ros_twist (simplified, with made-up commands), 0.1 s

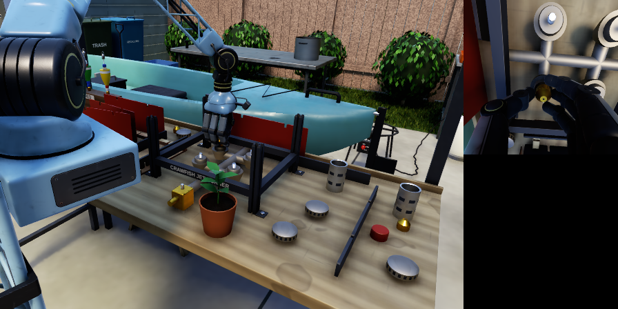R 662 178 95, 0 1 -100, -96 -27 -1, 28, tips 0 -22 176, 30 15 176, 0 29 179, -30 15 176. Base. Camera -96 -614 544, 65 63 -42, 71 -71 3

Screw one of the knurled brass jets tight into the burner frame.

twist: {linear: {x: 0.000, y: 0.000, z: 0.000}, angular: {x: 0.06, y: -0.03, z: -1.30}}
gripper: {position: 0.030}
thumb: {thumb_x: 0.000, thumb_y: 0.000, thumb_z: 0.000}
index: {index_x: 0.000, index_y: 0.000, index_z: 0.000}
middle: {middle_x: 0.000, middle_y: 0.017, middle_z: -0.008}
ring: {ring_x: 0.000, ring_y: 0.000, ring_z: 0.000}
cmd_vel: {linear: {x: 0.000, y: 0.000}, angular: {z: 0.00}}
